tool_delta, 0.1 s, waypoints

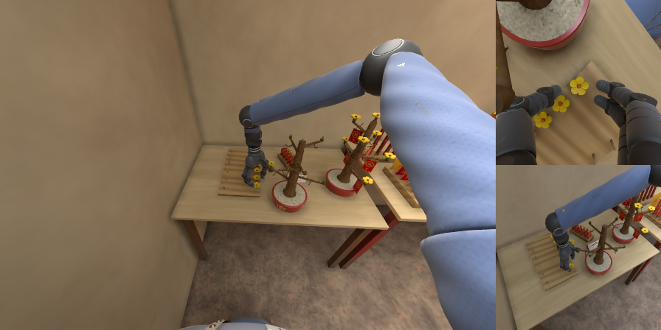R 46 646 617, 9 99 -11, -78 0 -63, 59, tips 0 -42 176, 15 40 178, -15 40 178. Base. Head 3 41. Camera 720, 0 66 75, 100 0 0

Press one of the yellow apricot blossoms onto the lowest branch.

R499500504500500500489t500508500i500492500m500492500 B500500500 E499500
